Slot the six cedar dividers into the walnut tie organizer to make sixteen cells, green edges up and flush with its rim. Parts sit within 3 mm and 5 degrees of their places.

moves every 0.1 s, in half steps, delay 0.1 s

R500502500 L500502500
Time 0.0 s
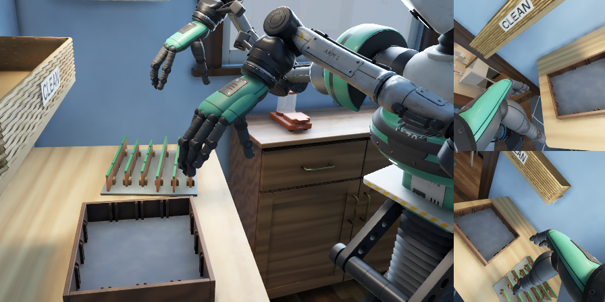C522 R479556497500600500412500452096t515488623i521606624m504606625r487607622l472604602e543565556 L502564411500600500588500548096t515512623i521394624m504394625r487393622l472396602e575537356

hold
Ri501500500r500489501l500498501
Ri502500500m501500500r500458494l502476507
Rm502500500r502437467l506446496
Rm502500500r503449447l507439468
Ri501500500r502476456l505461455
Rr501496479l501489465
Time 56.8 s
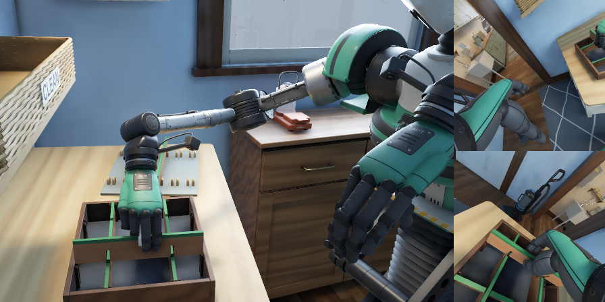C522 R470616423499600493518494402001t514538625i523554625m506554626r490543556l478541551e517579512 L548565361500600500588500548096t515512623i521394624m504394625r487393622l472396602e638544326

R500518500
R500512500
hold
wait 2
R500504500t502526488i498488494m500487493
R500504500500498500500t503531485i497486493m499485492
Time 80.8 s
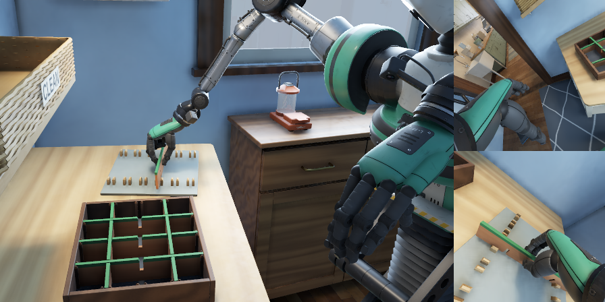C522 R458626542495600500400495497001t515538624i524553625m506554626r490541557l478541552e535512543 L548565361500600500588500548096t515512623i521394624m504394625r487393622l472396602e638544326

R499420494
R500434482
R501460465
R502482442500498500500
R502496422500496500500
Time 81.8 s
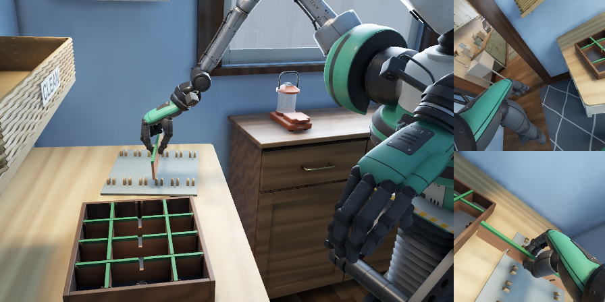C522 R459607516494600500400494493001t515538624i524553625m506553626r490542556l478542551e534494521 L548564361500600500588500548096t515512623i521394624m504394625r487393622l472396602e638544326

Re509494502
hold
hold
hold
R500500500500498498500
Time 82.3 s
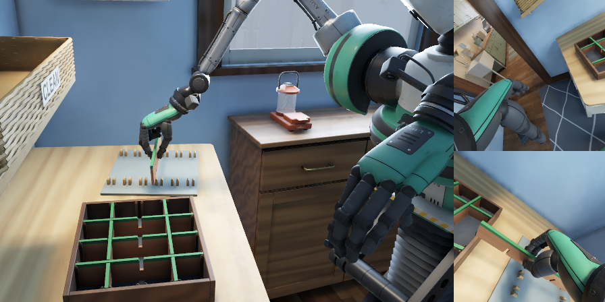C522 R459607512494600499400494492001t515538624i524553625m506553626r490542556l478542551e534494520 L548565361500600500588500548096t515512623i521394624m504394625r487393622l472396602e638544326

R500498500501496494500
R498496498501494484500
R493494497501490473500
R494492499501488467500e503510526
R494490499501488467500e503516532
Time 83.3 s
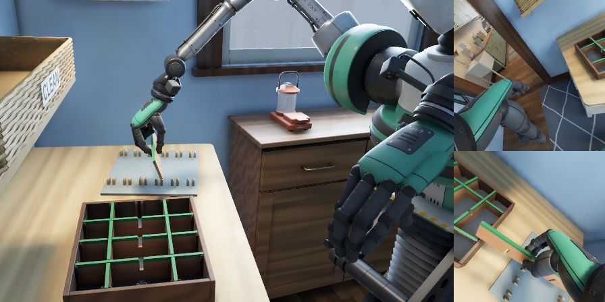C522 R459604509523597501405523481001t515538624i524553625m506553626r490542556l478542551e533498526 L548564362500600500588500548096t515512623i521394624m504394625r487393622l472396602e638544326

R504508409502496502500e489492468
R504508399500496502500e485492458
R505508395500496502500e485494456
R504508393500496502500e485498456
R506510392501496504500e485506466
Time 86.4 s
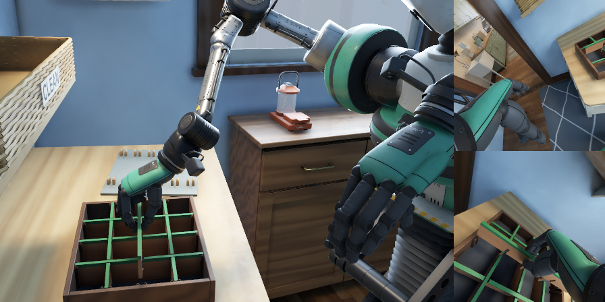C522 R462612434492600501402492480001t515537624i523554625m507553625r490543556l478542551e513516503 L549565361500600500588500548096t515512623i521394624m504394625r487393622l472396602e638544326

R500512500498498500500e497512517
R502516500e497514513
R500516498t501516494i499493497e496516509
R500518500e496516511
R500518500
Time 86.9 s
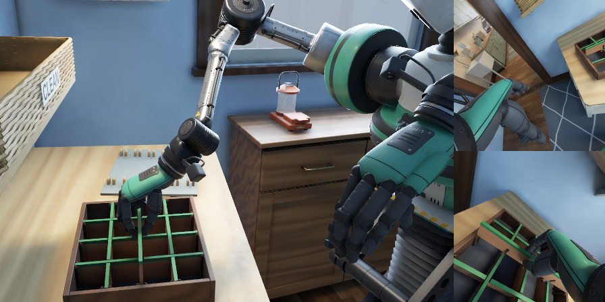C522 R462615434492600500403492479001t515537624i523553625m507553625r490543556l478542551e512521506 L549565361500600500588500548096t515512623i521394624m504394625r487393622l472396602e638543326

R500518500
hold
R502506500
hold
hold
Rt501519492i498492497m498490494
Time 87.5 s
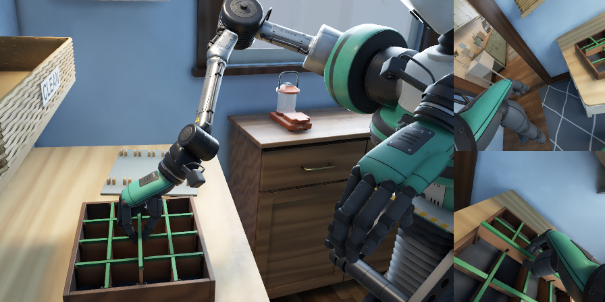C522 R462618434492600500403492479001t515538624i524554625m507553625r490543556l478542551e511524506 L548565361500600500588500548096t515512623i521394624m504394625r487393622l472396602e638544326

R500504500t503528487i497487495m498486492
R500506500502500500500t503529486i497487494m498485491
R500510500i497486494m500484491
R500512502t504529486
R500514502
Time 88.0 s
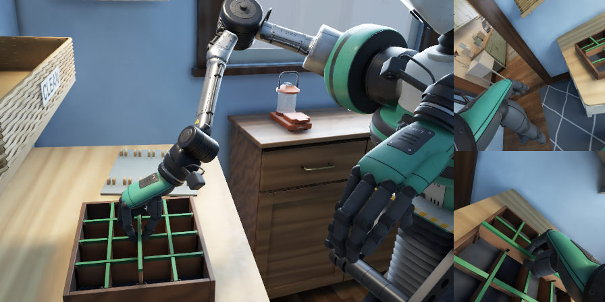C522 R462619434492600500403492479000t515538624i523553625m503553625r490543556l478542551e511524505 L548565361500600500588500548096t515512623i521394624m504394625r487393622l472396602e638544326

R500514500
R500514500
R500514500
R500514500
R500514500
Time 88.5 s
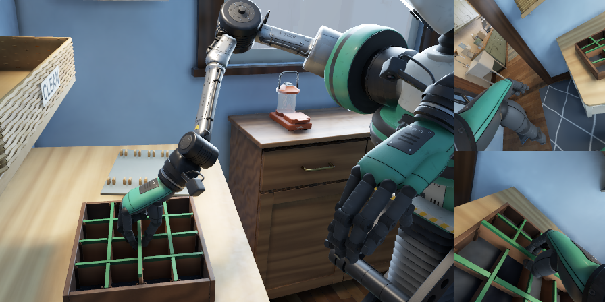C522 R462622434492600500403492479000t515539624i523554625m505553625r490543556l478542551e510526504 L548565361500600500588500548096t515512623i521394624m504394625r487393622l472396602e638544326

R500514500t502528487
R500514500
R500514500
R500514500
R500514500
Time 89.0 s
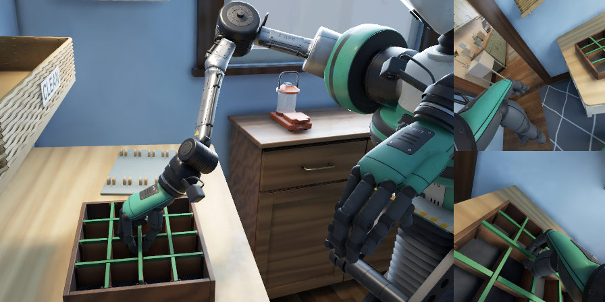C522 R462625434492600500403492479000t515538624i523554625m505553625r490543556l478542551e509528503 L548565361500600500588500548096t515512623i521394624m504394625r487393622l472396602e638544326

R500514500
R500514500
hold
hold
Rt501521492i498490496m500489494
R500502500t500506498i500497499m500497498
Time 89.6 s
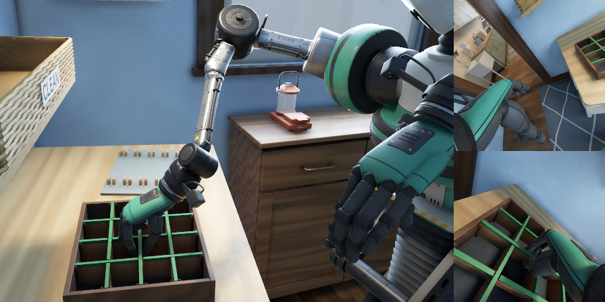C522 R462627434492600500403492479000t515538624i523554625m505553625r490543556l478542551e509529503 L549564361500600500588500548096t515512623i521394624m504394625r487393622l472396602e638544326

Rt500499500i500501500m500501500
R500500500t500499500i500501500
R500496500t500499500i499502500m500502500
R500490500t500498500i500502500m500502500
R500474500t500494500i500507500m500508500r500499502l500499501
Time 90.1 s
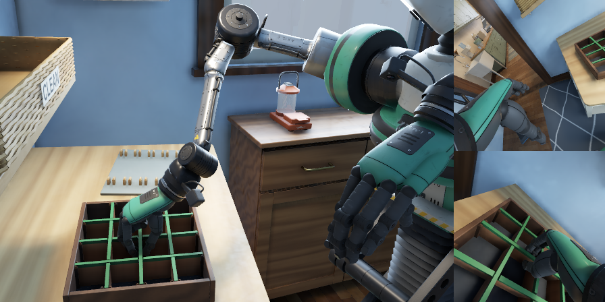C522 R462627434492600501403492479005t515536624i523555626m505555626r490543556l478542551e509529503 L548565361500600500588500548096t515512623i521394624m504394625r487393622l472396602e638544326

R500454500t500498500i500503500m500503500r500498504l501498503
R499428504t500494500i500507500m500507500r500499503l500499503
R500412510t500490500i500510500m501510500r500499506l501499506
R497402527t500485500i501515500m501516500
R497404546t500483500i501518500m501518500r500500504l500500503
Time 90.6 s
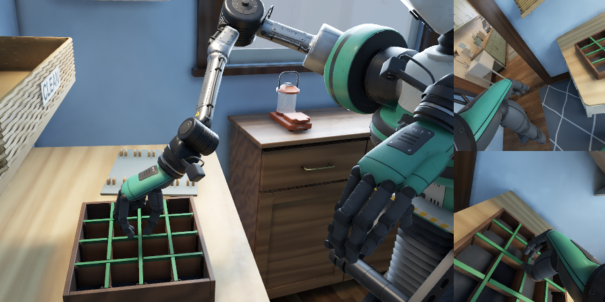C522 R462612435491600500403492479021t515528624i523564625m506564626r490541560l478540554e512521508 L548565361500600500588500548096t515512623i521394624m504394625r487393622l472396602e638544326

R494418569t500487500i500514500m500513500r500500502l500500502
R494440587i500508500r500500502
R492464598
R491484602r500500502
R491496604l501499501
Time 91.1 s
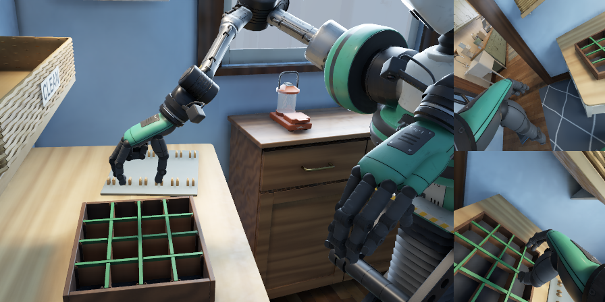C522 R461594450492600500403492479056t515511625i524583626m506582626r490541565l478540559e522517530 L549565361500600500588500548096t515512623i521394624m504394625r487393622l472396602e638544326

R491500604
R490500600
R491502596
R492502591500500502500e559670557
R492502591e562676534
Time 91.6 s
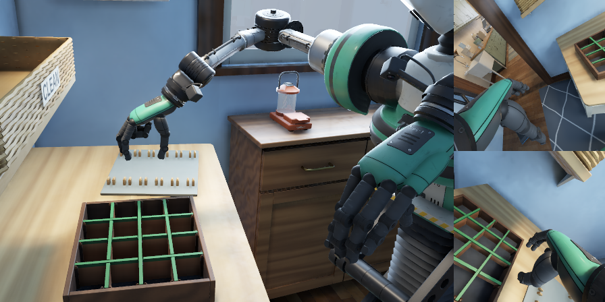C522 R459592477492600500403492479057t515510624i524583626m506583626r490541566l479539560e536537554 L548565361500600500588500548096t515512623i521394624m504394625r487393622l472396602e638544326

R490504598e558636512
R490504600
R492502589
R495502573
R496502550
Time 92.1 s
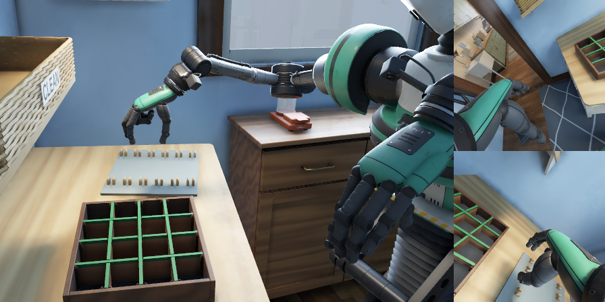C522 R457593502492600499403492479057t515510624i524583626m506583626r490541566l479539560e550570558 L548565361500600500588500548096t515512623i521394624m504394625r487393622l472396602e638544326

R497502527
R498502511
R499502504
hold
hold
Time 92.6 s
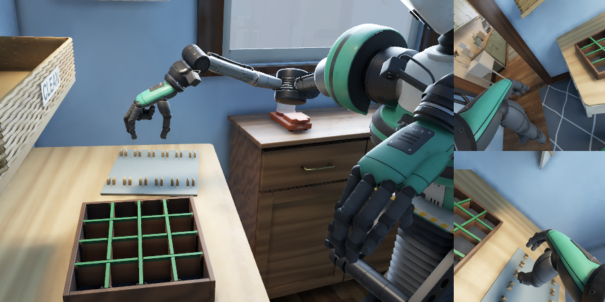C522 R457593509492600500403492479057t515510624i524583626m506583626r490541566l479539560e553573558 L548565361500600500588500548096t515512623i521394624m504394625r487393622l472396602e638544326

hold
hold
hold
hold
hold
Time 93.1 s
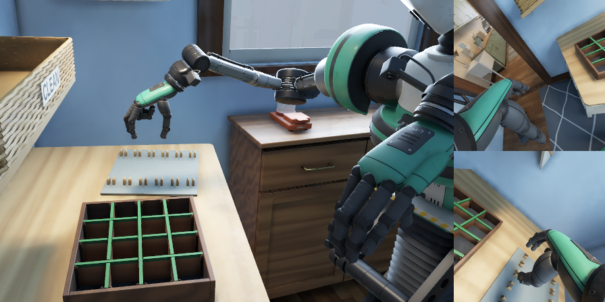C522 R457593509492600500402492479057t515510624i524583626m506583626r490541566l479539560e553573558 L548565361500600500588500548096t515512623i521394624m504394625r487393622l472396602e638544326

hold
hold
hold
hold
hold
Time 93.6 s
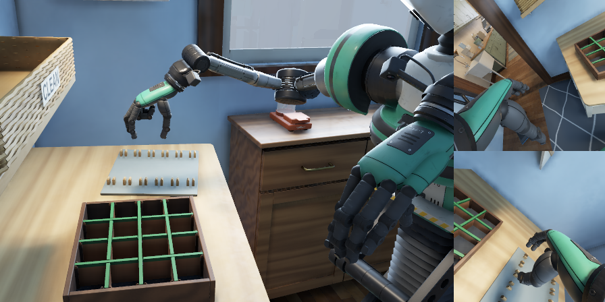C522 R457593509492600500402492479057t515510624i524583626m506583626r490541566l479539560e553573558 L548565361500600500588500548096t515512623i521394624m504394625r487393622l472396602e638544326

done
